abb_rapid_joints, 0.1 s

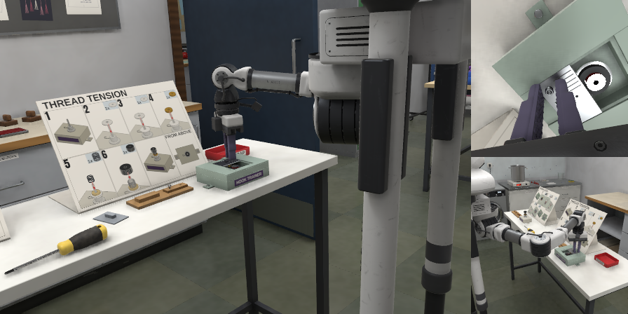R joints 74 87 -83 100 -92 97 145, 710 -217 909, 0 0 -100, -87 50 0, 15. Torso joints 621. Camera -114 725 1259, 63 -73 -28, -77 -63 -7
MoveAbsJ [74.2,87.4,-83.2,99.7,-91.7,97.0,144.9], vmax, fine, tool0;
g_MoveTo 14.8;
Set_torso [620.7];

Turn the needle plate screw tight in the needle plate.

MoveAbsJ [74.4,87.9,-83.7,99.7,-91.2,96.4,113.3], vmax, fine, tool0;
